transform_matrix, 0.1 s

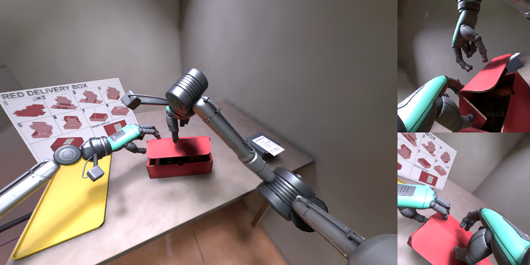R 531 -5 1014, 12 6 -99, 99 8 12, 43, tips 15 18 124, 24 76 126, 6 76 125, -10 40 66, -22 39 59. L 569 79 950, 40 -57 -72, -42 59 -69, 44, tips 15 -17 124, 24 -76 125, 7 -77 126, -10 -40 66, -22 -39 59. Base. Head -10 26. Camera 167 -16 1272, 80 -16 -58, -17 -98 3
right matrix: -0.087 0.989 0.118 0.531 0.995 0.081 0.056 -0.005 0.046 0.122 -0.991 1.014; gripper: 0.043; thumb: 0.015 0.018 0.124; index: 0.024 0.076 0.126; middle: 0.006 0.076 0.125; ring: -0.010 0.040 0.066; little: -0.022 0.039 0.059
left matrix: -0.815 -0.421 0.398 0.569 -0.579 0.586 -0.566 0.079 0.005 -0.692 -0.722 0.950; gripper: 0.044; thumb: 0.015 -0.017 0.124; index: 0.024 -0.076 0.125; middle: 0.007 -0.077 0.126; ring: -0.010 -0.040 0.066; little: -0.022 -0.039 0.059
base: 0.000 0.000 0.000
head: -0.178 0.448

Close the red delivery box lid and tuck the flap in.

right matrix: 0.002 0.998 0.062 0.527 1.000 -0.003 0.015 0.010 0.015 0.062 -0.998 1.009; middle: 0.006 0.077 0.125; little: -0.021 0.039 0.059
left matrix: -0.816 -0.420 0.397 0.569 -0.578 0.587 -0.567 0.078 0.005 -0.692 -0.722 0.949; gripper: 0.029; thumb: 0.015 -0.020 0.124; index: 0.024 -0.073 0.125; little: -0.021 -0.039 0.059
head: -0.175 0.450
